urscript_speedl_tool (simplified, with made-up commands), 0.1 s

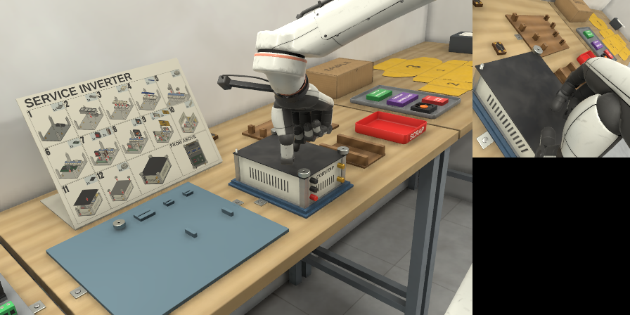R 94 419 890, 2 100 3, 35 -3 93, 17, tips 24 40 154, 24 93 157, 9 62 105, -14 57 94, -30 55 84. Base. Camera 512, -3 42 91, 100 7 0

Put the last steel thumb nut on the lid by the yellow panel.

speedl(in_tool([0.231, -0.143, 0.022, 0.00, -0.02, -0.44]), a=5)
rq_move(223)
set_thumb([0.000, 0.000, 0.000])
set_index([0.000, 0.000, 0.000])
set_middle([0.000, 0.000, 0.000])
set_ring([0.000, 0.000, 0.000])
set_little([0.000, 0.000, 0.000])
set_base([0.000, 0.000, 0.00])
